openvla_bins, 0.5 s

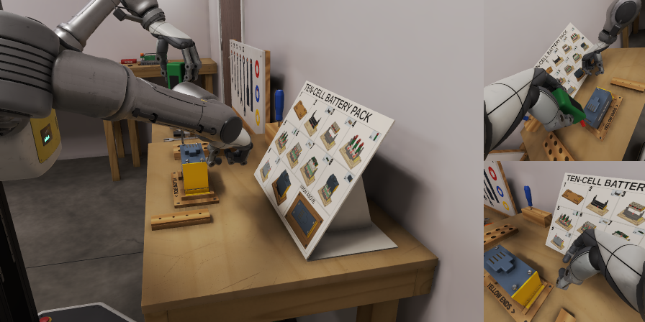R -41 2 908, -21 65 73, 89 -18 41, 5, tips 17 35 122, 18 66 124, 7 46 80, -11 43 71. L -165 -211 1004, 3 93 35, -95 -9 30, 36, tips 14 -24 134, 25 -76 135, 7 -76 135, -12 -70 131. Base. Camera 448, -2 -93 -36

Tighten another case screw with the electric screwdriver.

128 128 128 128 128 128 12 128 128 128 128 128 128 128 128 128 128 128 128 128 128 128 128 128 128 52 128 128 128 128 128 128 128 128 128 128 128 128 128 128 128
